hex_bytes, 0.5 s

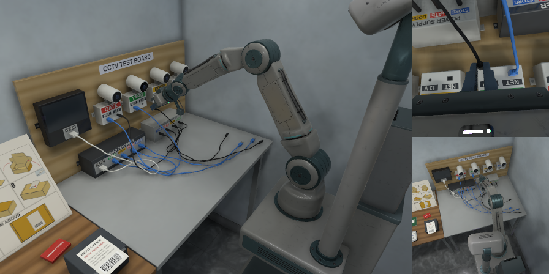R -216 519 1143, -60 65 47, -61 0 -79, 10. Base. Camera 717, 1 51 86, 100 -3 0

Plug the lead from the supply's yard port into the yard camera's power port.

74D87188179D7C57B0FFF800800800
